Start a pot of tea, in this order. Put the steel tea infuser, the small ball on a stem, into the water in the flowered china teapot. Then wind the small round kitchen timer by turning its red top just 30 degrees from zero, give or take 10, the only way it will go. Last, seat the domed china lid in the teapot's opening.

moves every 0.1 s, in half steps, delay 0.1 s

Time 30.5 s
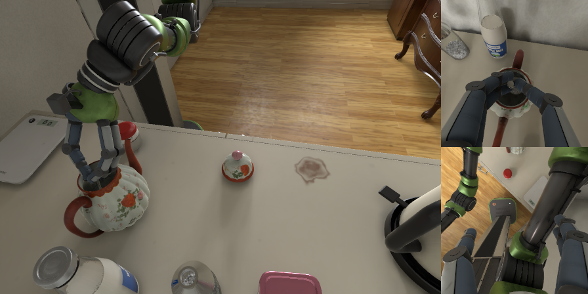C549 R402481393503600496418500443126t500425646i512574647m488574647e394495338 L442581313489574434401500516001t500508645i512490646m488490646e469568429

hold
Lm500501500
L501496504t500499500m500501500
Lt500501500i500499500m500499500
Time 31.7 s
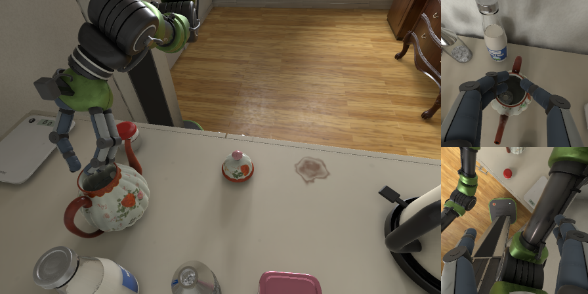C549 R402481393503600496418500443126t500425646i512574647m488574647e394495338 L442574313489574434401500516019t500518645i512483646m488482647e469567427

hold
hold
hold
L498486521502498499500t500504500i500495500m500496500
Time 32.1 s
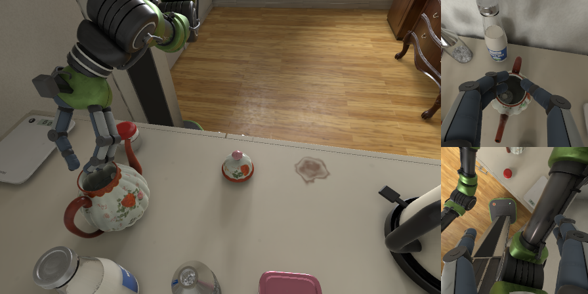C549 R402481393503600496418500443126t500425646i512574647m488574647e394495338 L442574313489574434401500516020t500519645i512482646m488482647e469567427

L494474543502496499500t500513500i500487500m500488500
L490466574504494501500t500521500i500479500m500480500
L486466598506492500500t500526500i500474500m500474500
L483478615506490500500t500525500i500475500m500475500
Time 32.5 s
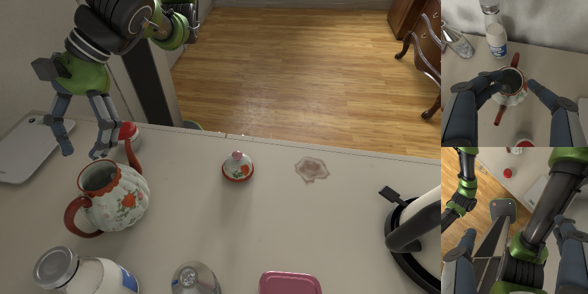C549 R402481393503600496418500443126t500425646i512574647m488574647e394495338 L441569322491575435401500513056t500537646i512464647m488465647e468570431

L482492624508490500500
L482516626508488500500
L483534623508488500500
L483556615508490500500
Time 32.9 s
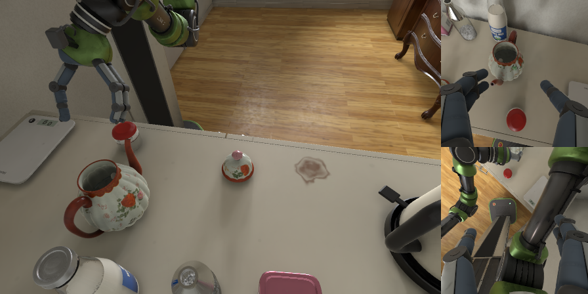C549 R402481393503600496418500443126t500425646i512574647m488574647e394495338 L438570342495578438400499507089t500554646i512448647m488448647e466579444

L485570606508490498500
L487584593508490498500
L490588580506490500500m500499500
L493582562506492500500
